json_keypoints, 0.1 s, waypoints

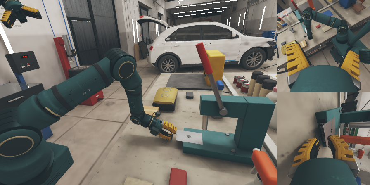R 451 -574 926, 0 -90 -43, 0 -43 90, 24. L 354 43 1516, -28 -72 -63, -80 54 -26, 87. Camera -116 -640 1405, 86 34 -39, 32 -94 -10
{"right": {"points": [450.8, -465.1, 977.2, 451.0, -564.3, 906.3, 451.0, -582.9, 945.8]}, "left": {"points": [388.4, 129.8, 1591.1, 311.7, 71.8, 1501.6, 397.2, 14.0, 1529.7]}}

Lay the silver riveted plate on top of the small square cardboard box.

{"right": {"points": [449.7, -484.9, 975.4, 450.7, -584.7, 905.5, 450.1, -602.5, 943.5]}, "left": {"points": [388.2, 129.7, 1591.2, 311.6, 71.7, 1501.6, 397.1, 13.9, 1529.8]}}
